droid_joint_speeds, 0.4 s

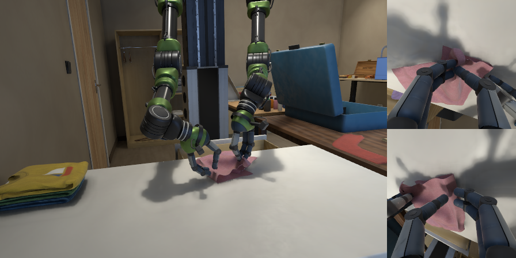R joints 22 26 43 60 -99 67, 544 -246 840, -5 44 -89, -8 -89 -44, 9, tips 0 -15 144, 12 13 146, -12 11 146. L joints -33 21 63 30 -50 133, 543 -131 861, 2 -5 -100, 39 -92 5, 0, tips 0 12 144, 12 0 146, -12 0 145. Torso joints 748. Base. Camera 1226 -517 1149, -92 30 -24, 32 95 -4

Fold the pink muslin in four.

[0.00, -0.01, 0.01, 0.00, 0.00, 0.01, 0.80, 0.000, 0.001, 0.001, 0.000, 0.000, 0.000, 0.000, 0.011, 0.001, 0.00, 0.00, 0.00, 0.00, 0.00, 0.00, 1.00, 0.000, 0.000, 0.000, 0.000, 0.000, 0.000, 0.000, 0.000, 0.000, 0.000, 0.000, 0.000, 0.000]
